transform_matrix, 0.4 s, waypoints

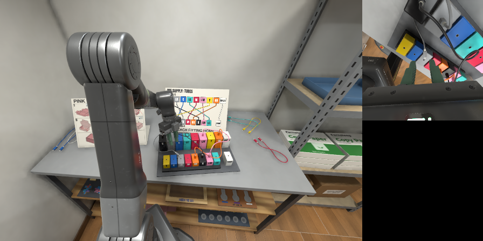R 320 -330 145, -26 4 -96, 14 -99 -7, 28. Base. Head -38 39. Camera -101 -54 681, 62 -48 -62, -61 -79 0
matrix: 0.956 0.139 -0.260 0.320 0.154 -0.987 0.036 -0.330 -0.252 -0.074 -0.965 0.145; gripper: 0.028
base: 0.000 0.000 0.000
head: -0.656 0.672

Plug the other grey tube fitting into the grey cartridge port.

matrix: 0.923 0.135 -0.361 0.330 0.124 -0.991 -0.055 -0.329 -0.365 0.006 -0.931 0.133
